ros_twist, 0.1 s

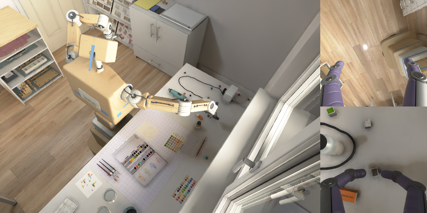R 440 -671 24, 41 -1 -91, -5 -100 -2, 28, tips 0 -23 130, 0 22 131. L 370 291 192, 0 0 -100, -34 -94 0, 126, tips 0 75 146, 0 -74 147. Base. Camera -481 -825 1406, 45 31 -84, 60 -80 2

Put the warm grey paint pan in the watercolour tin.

right_twist: {linear: {x: 0.000, y: 0.000, z: 0.000}, angular: {x: 0.00, y: 0.00, z: 0.00}}
right_gripper: {position: 0.028}
right_thumb: {thumb_x: 0.000, thumb_y: 0.000, thumb_z: 0.000}
right_index: {index_x: 0.000, index_y: 0.000, index_z: 0.000}
left_twist: {linear: {x: 0.000, y: 0.000, z: 0.000}, angular: {x: 0.00, y: 0.00, z: 0.00}}
left_gripper: {position: 0.126}
left_thumb: {thumb_x: 0.000, thumb_y: 0.000, thumb_z: 0.000}
left_index: {index_x: 0.000, index_y: 0.000, index_z: 0.000}
cmd_vel: {linear: {x: 0.000, y: 0.000}, angular: {z: 0.00}}
